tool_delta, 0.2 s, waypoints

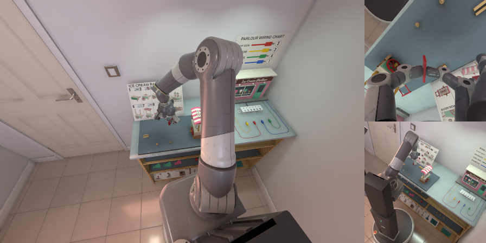R -81 716 568, 10 99 2, -83 7 55, 1, tips 0 -15 158, 30 110 168, 0 10 160, -30 111 168. Base. Head -21 52. Camera 882, 0 78 62, 100 0 0

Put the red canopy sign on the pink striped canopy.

R471467481505495476499t500502499i500500500m500497498r500500500 B500500500 E505501
